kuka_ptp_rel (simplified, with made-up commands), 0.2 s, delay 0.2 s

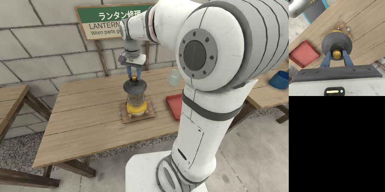R joints -19 6 103 0 72 -138, 478 142 307, 0 0 -100, 40 92 0, 38. Torso joints 406. Camera 2 141 676, 67 -7 -74, -11 -99 0

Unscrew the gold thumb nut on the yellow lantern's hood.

PTP_REL {A1 -0.10, A2 0.04, A3 -0.01, A4 -0.03, A5 0.03, A6 23.41}
